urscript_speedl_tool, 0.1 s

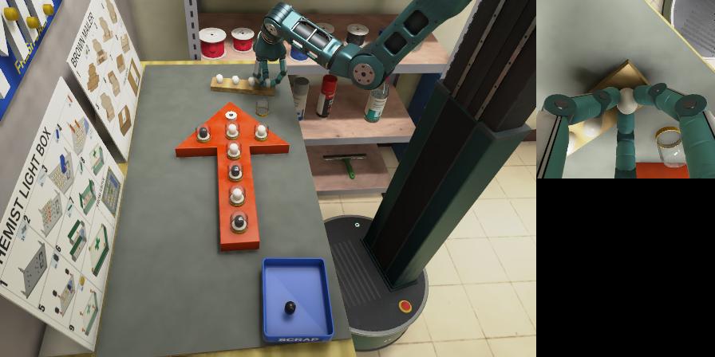R 39 703 1010, 0 100 0, 27 0 -96, 15, tips 0 -15 152, 15 9 152, -13 8 152. Base. Camera 751, 4 76 65, 100 -6 0

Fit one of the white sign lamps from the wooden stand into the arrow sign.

speedl(in_tool([-0.007, 0.008, -0.091, 0.00, 0.00, 0.00]), a=5)
rq_move(255)
set_thumb([0.000, 0.000, 0.000])
set_index([0.000, 0.000, 0.000])
set_middle([0.000, 0.000, 0.000])
set_base([0.000, 0.000, 0.00])
